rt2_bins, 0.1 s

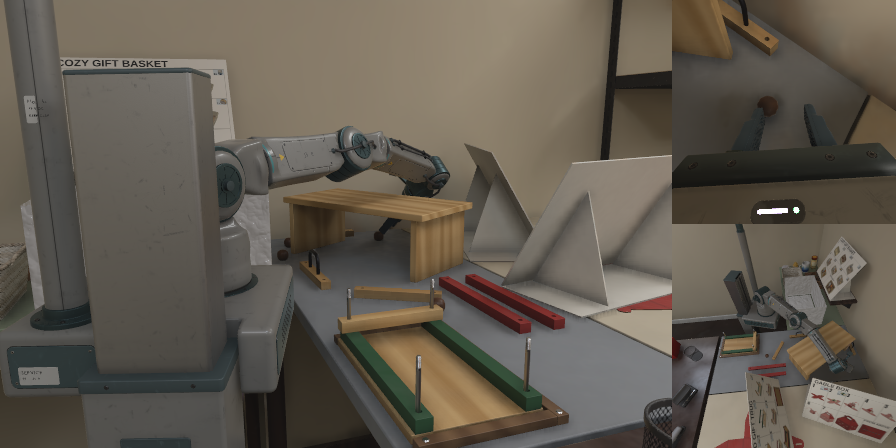R 734 -359 43, 52 46 -72, 80 -56 21, 47. Base. Camera -739 -210 350, 98 0 -20, 0 -100 -2

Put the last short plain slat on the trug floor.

0 128 134 124 125 130 133 146 128 128 128
